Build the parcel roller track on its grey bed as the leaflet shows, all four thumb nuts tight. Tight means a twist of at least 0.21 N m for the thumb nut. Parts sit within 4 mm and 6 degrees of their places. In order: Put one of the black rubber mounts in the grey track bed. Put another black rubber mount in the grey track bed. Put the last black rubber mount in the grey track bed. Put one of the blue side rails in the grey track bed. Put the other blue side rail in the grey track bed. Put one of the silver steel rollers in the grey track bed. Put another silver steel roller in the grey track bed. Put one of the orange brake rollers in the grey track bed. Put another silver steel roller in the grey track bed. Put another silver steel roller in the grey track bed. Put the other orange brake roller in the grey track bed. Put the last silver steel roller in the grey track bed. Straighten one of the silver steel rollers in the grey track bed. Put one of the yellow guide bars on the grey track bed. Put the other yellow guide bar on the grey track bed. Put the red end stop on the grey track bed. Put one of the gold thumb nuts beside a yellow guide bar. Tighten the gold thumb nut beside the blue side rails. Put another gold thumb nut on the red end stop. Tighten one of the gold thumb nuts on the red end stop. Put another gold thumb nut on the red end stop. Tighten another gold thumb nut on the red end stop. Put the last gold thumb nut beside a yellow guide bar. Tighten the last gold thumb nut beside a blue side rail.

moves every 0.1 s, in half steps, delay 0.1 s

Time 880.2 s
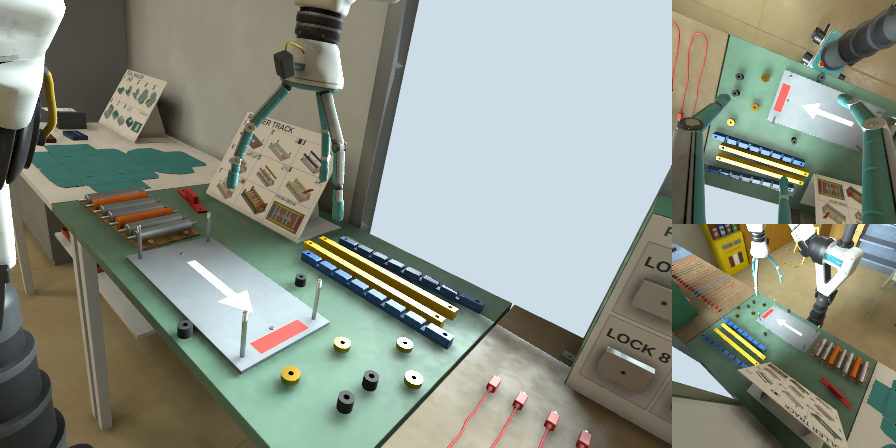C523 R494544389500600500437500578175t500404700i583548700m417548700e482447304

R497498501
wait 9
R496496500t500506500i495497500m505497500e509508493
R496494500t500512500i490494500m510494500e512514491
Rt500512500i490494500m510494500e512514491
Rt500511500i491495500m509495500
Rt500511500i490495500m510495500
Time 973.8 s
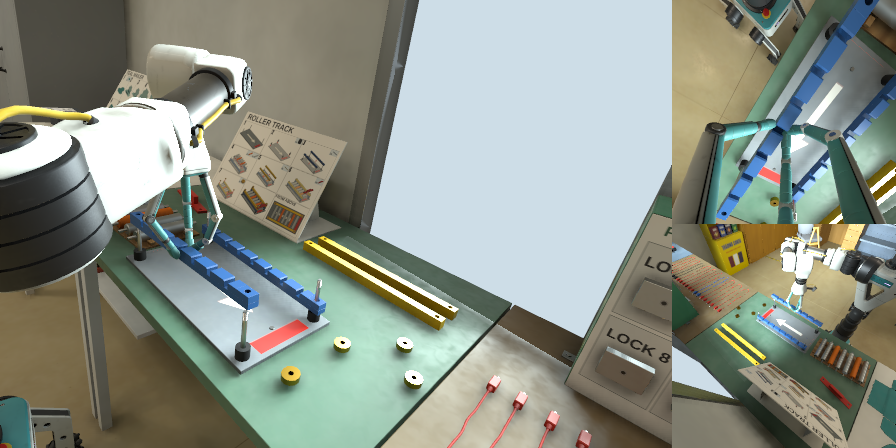C523 R448585402504600500562497578009t500479698i502506700m497506695e448530316

R496498500503502502500
R496502500i464474475
R496504500
R496506502
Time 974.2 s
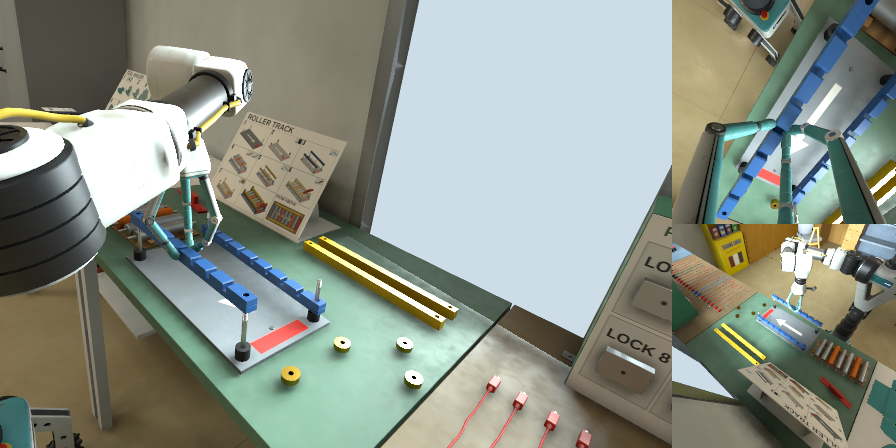C523 R448586402503600502563497578009t500479698i502506700m497506695e448530314

R496508502
R497508501
R496508500
hold
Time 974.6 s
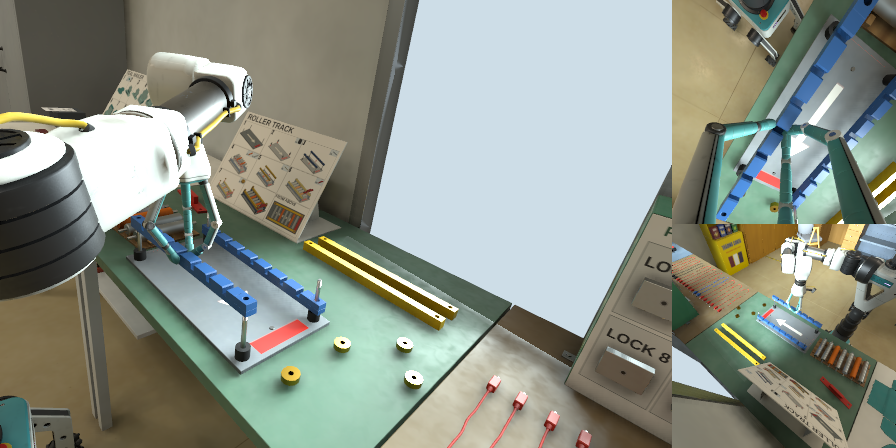C523 R448588402503600502563497578009t500479698i502506700m497506695e448531314

hold
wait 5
R497498501
R497500501
R497504501
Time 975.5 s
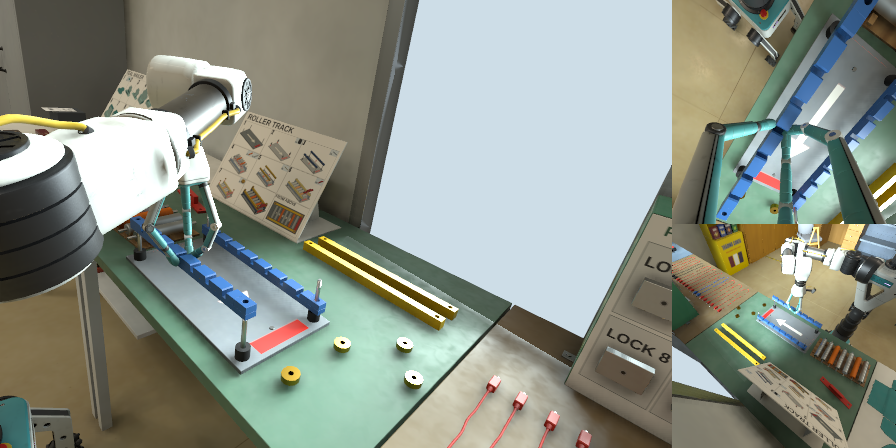C523 R448588402503600502563497578009t500479698i502506700m497506695e448531314

R497508501
R497510501
R497510501
hold
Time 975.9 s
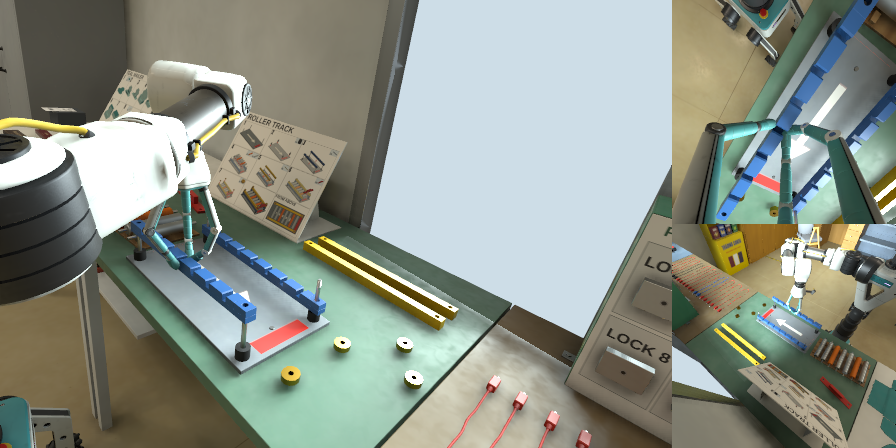C523 R448591402503600502563497578009t500479698i502506700m497506695e447532314

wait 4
Ri465473475
hold
hold
R497496501
R496498502
hold
R496498502
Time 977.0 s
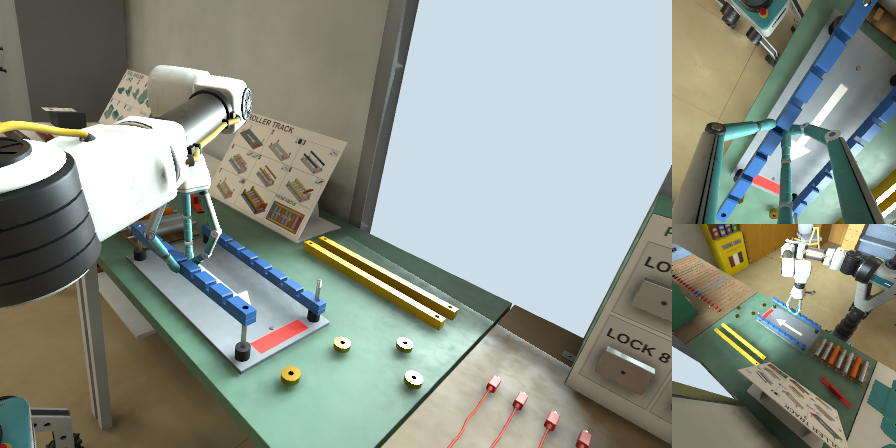C523 R448592402503600502563497578009t500479698i502505700m497506695e447532314

R496498500
R494496499
hold
R494494499
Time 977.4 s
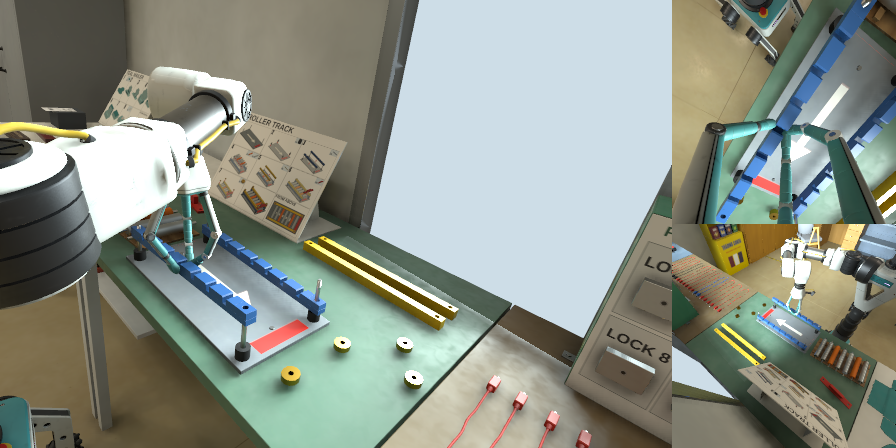C523 R448592402503600502563497578009t500479698i502506700m497506695e447532314

R496496500
R497496501
hold
hold
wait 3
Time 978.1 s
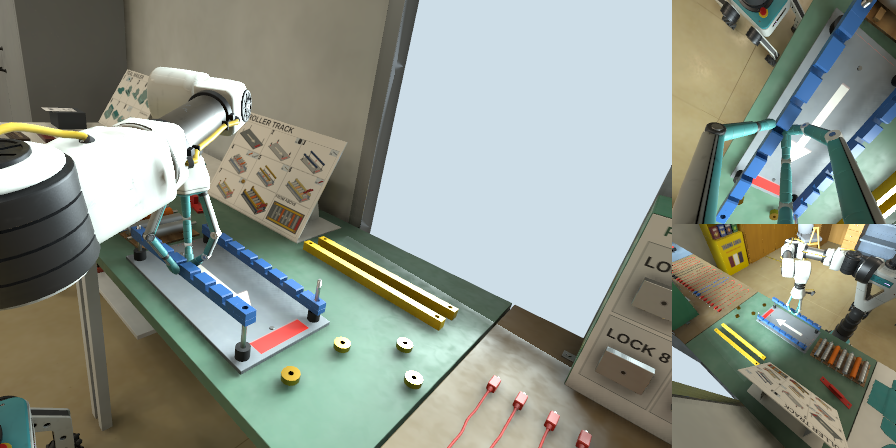C523 R448592402503600502563497578009t500479698i502506700m497506695e447532314

hold
hold
R496492502
R497492505
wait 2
R496496500
R494496499
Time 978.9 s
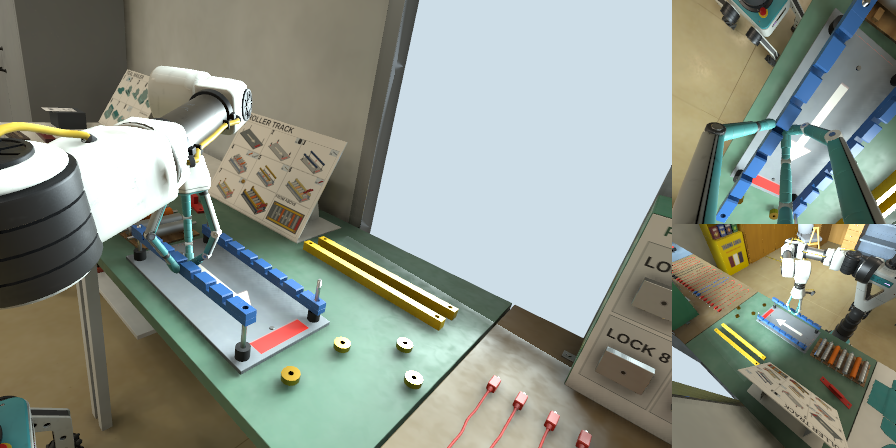C523 R448592402503600502563497578009t500479698i502505700m497506695e448532314

hold
hold
hold
R496494502
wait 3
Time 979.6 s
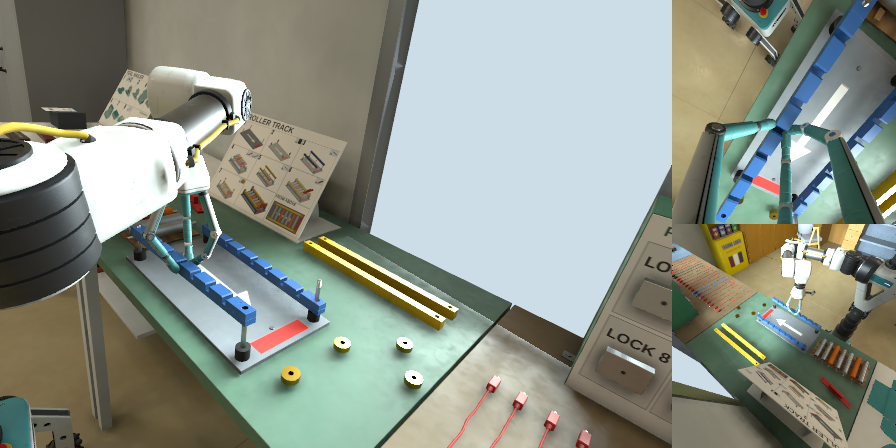C523 R448592402503600502563497578009t500479698i502505700m497506695e447532314

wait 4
R497496501
R499496502500498500500
hold
R499496502
R496496500
R495496497
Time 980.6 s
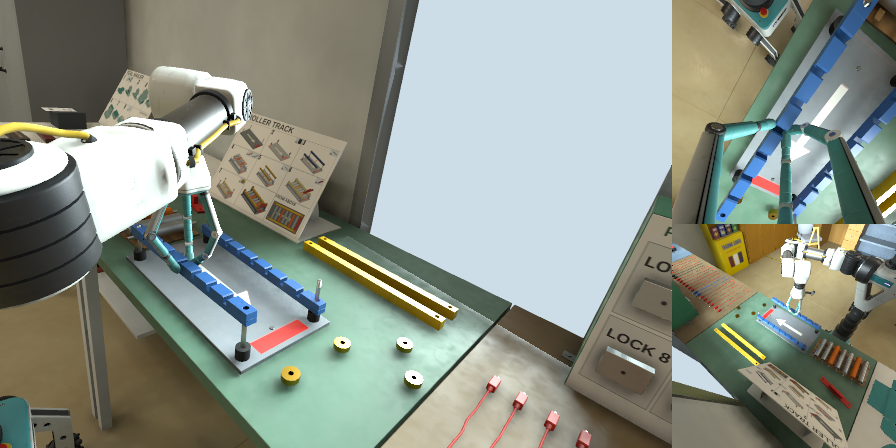C523 R448592402503600502562497578009t500479698i502505700m497506695e447532314

R493496496
hold
R497496501
hold
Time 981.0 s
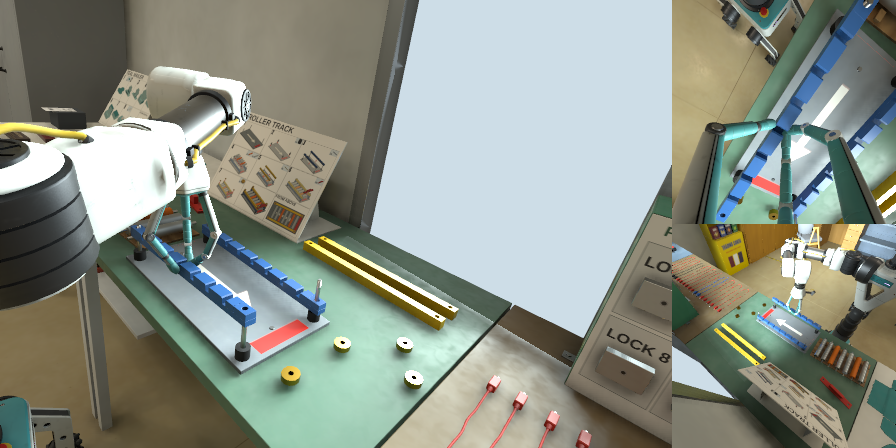C523 R448592402503600502562497578009t500479698i502506700m497506695e447532313

hold
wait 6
R497512501502500501500
R500528500503500502500
R498540499i466472475
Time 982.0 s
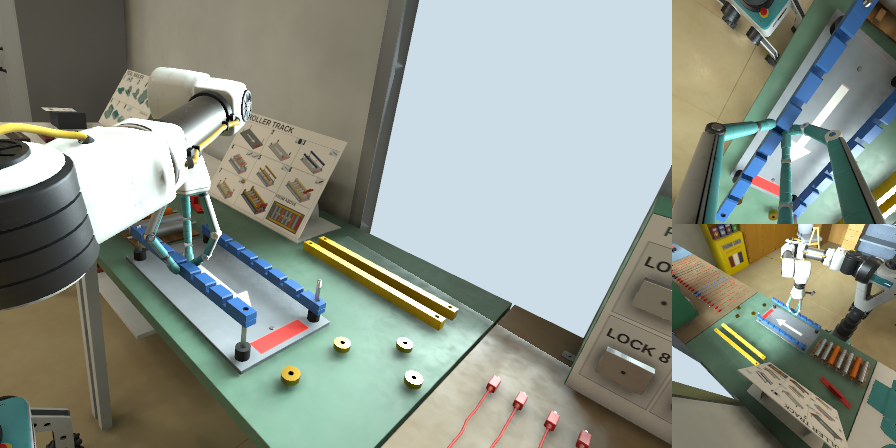C523 R448594402503600502562496578009t500479698i502506700m497506695e447533313

R497540501
R497532501
R497520501
R497510501
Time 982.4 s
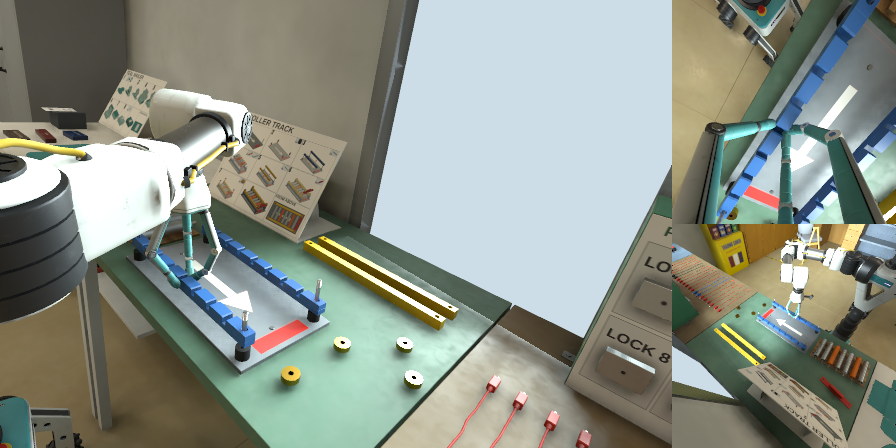C523 R448601402502600503562496578009t500479698i502505700m497506695e446535312

hold
R497496501
hold
hold
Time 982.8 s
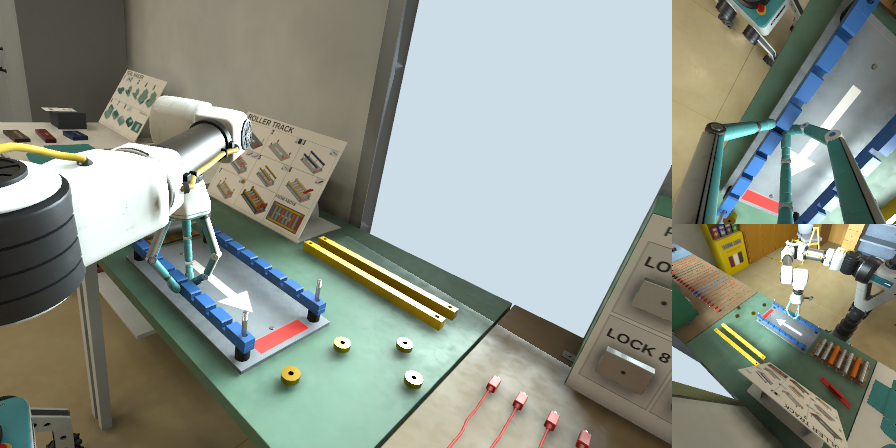C523 R448602402502600503562496578009t500479698i502505700m497506695e446535311

R497498501t500517495i482485490m514490493
Rt500499500i500500501m500500501
Ri501500500m499500500
Rt500499500i501501500m499500500
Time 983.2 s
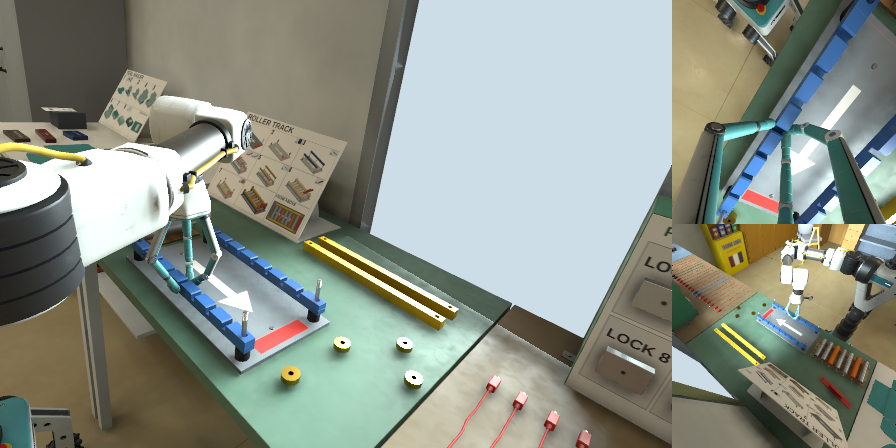C523 R448602402502600503562496578014t500477699i505507701m496507696e446535311

Rt500499500i501500499m498500500
Rt500498500i501500499m498501500
Rt500491500i510504499m488505502
Rt500488501i521508499m481508503
Rt500492500i521508499
Rt500498500i512504499m491503501
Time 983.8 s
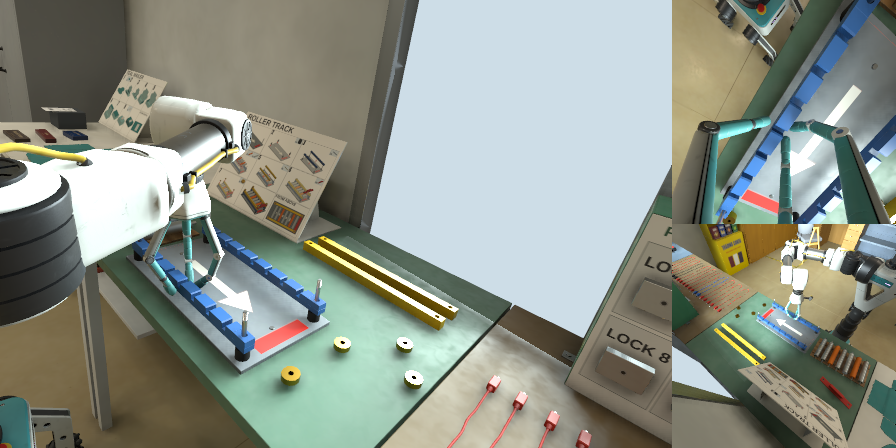C523 R448602402502600503562496578042t500466699i519513700m480513699e446535312

Rt500502500i503501500
Rt500504500
Rt500504500m499500500
Rt500503500
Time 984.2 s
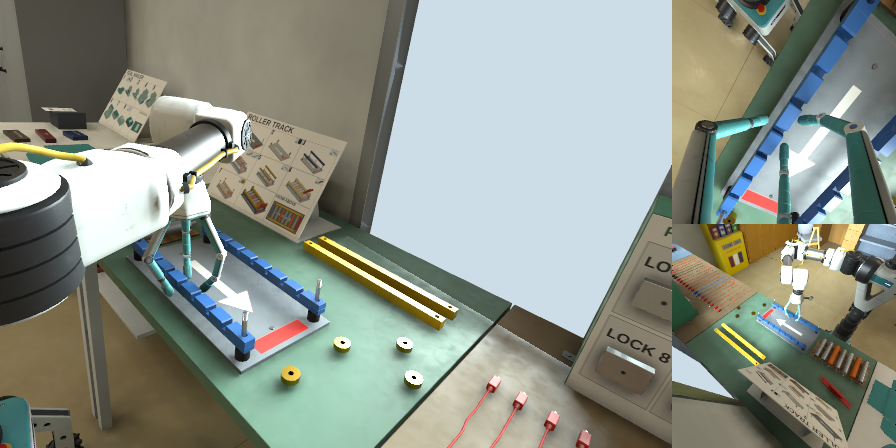C523 R448602402502600503562496578048t500468699i526515699m475515699e446535312

hold
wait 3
R496478500
R495460501t500497500i503501500m497502500
R494446506500504500500t500493500i506503500m494504500
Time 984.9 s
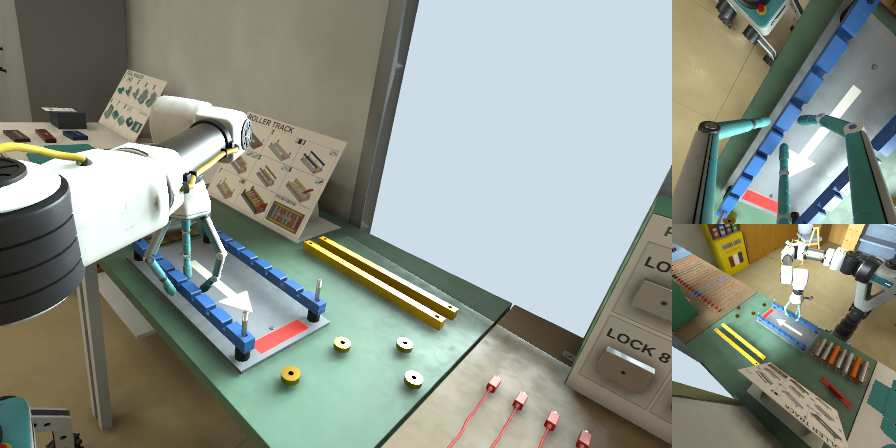C523 R448601402502600503562496578047t500470699i526515699m474515699e446535312

R490448513500510500500e506484513
R480460530499524502500i503502500e516486528
R467470548499538502500e524488549
R456480565499550502500
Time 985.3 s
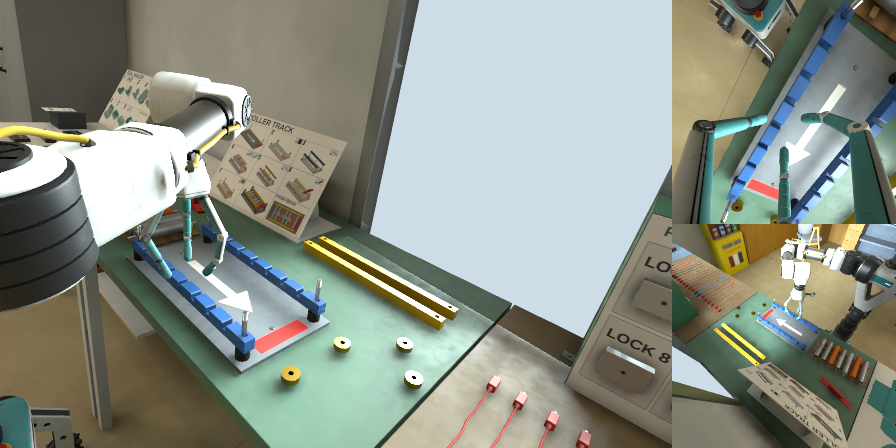C523 R446592405502600503569496572060t500463699i532518699m469519699e449532317

R451484573500556500500
R446488577500560500500
R446492577500562500500
R448494578499564502500
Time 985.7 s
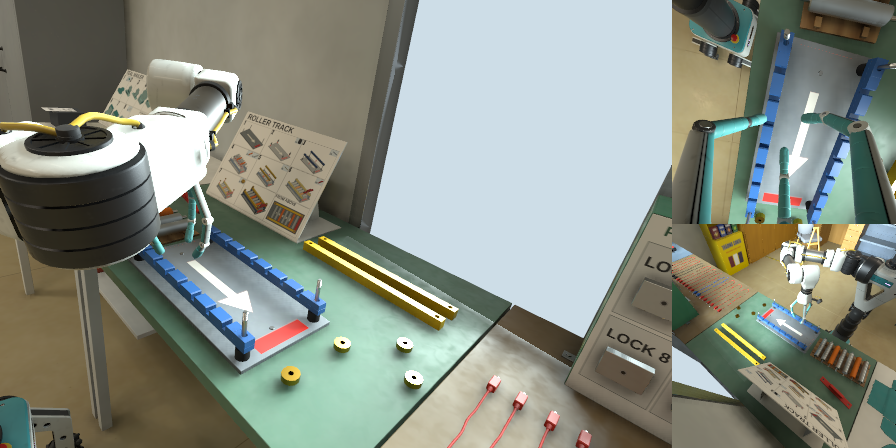C523 R438590418502600502590497544060t500463699i532518699m469519699e455531334

R448496578499564502500e517492596
R446498577501562503500
R446498577502562501500
R446498577502562501500
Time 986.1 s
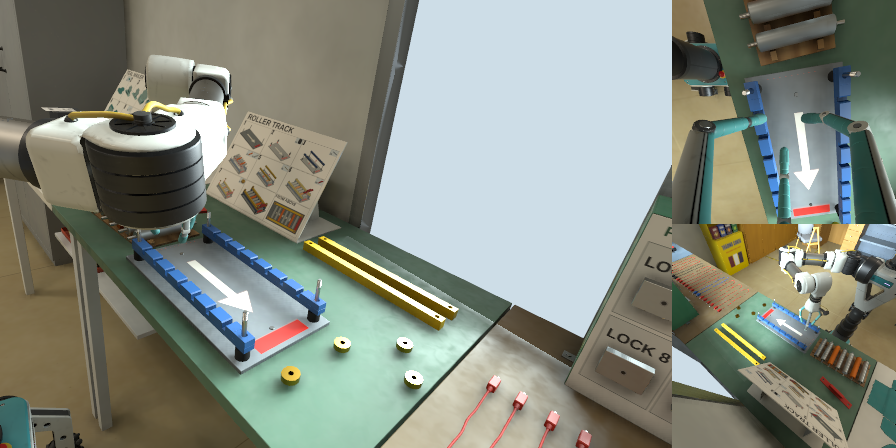C523 R430590433502600500600498507060t500463699i532518699m469519699e459530353

R448500578502564501500
R448504578501564503500
R449506577501562503500
R452508572502556501500
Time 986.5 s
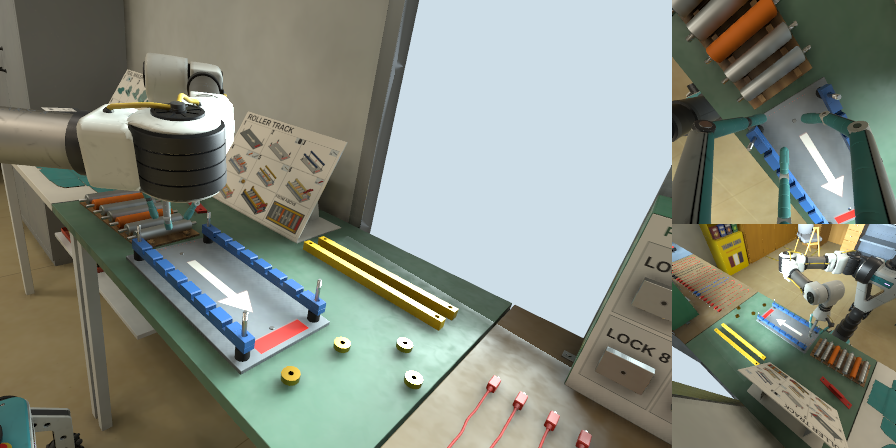C523 R421591447501600500595499468060t500463699i532518699m469519699e458530370

R457508563502550501500
R467512548502538501500e490502548
R476512532502528501500e493498526
R486508515e497500510
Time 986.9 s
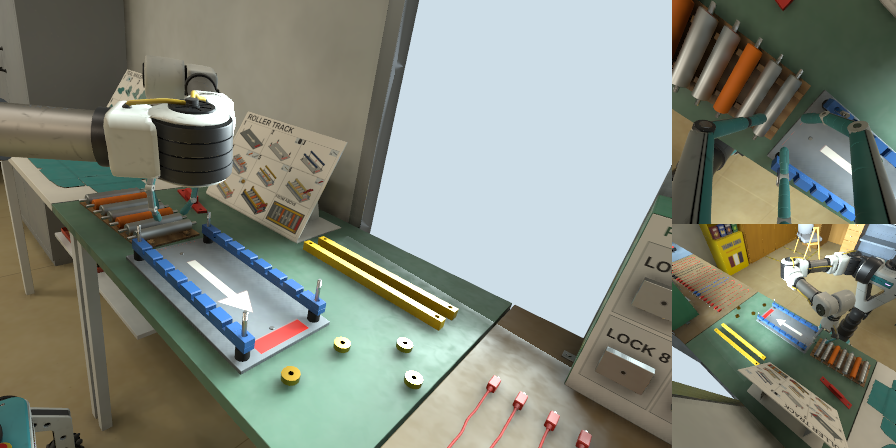C523 R414593458500600500582500442060t500463699i532518699m469519699e456530381

R494502506e499502502
Re501508498
hold
R497498501
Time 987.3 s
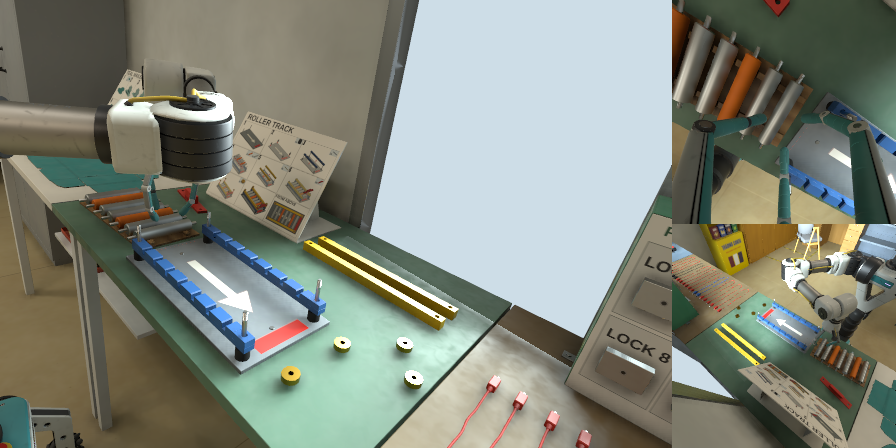C523 R414594459500600500579500439060t500463699i532518699m469519699e456530382

hold
hold
hold
R502516504
R506532506
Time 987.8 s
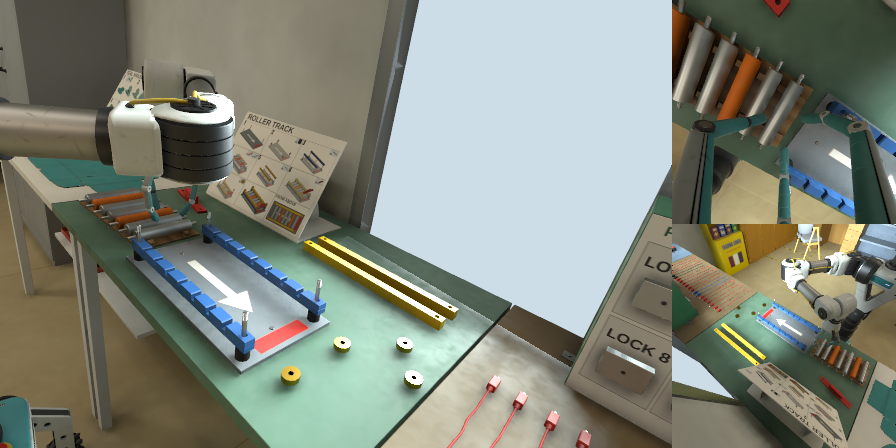C523 R414594459500600500579501439060t500463699i532518699m469519699e456531382

R506540506
R502536504
R499532502
R497528501
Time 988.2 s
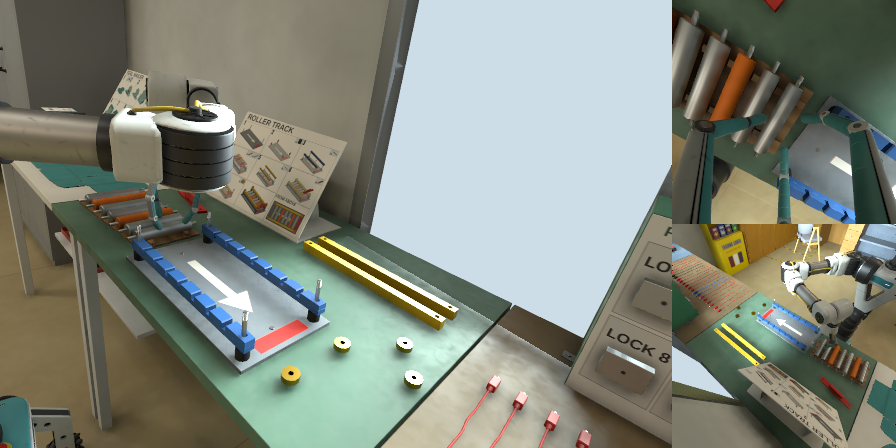C523 R415601460500600500579500439060t500463699i532518699m469519699e456534382

R497526501
R497524498
R497516498
hold
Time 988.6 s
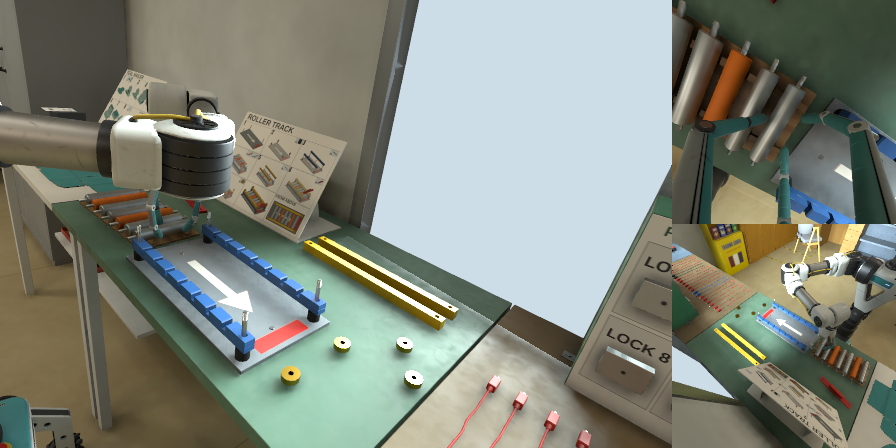C523 R415606460500600500579500439060t500463699i532518699m469519699e456537381

R497500501
Rt500502500i498499500m501499500
Rt500504500i496498500m503498500
Rt500504500
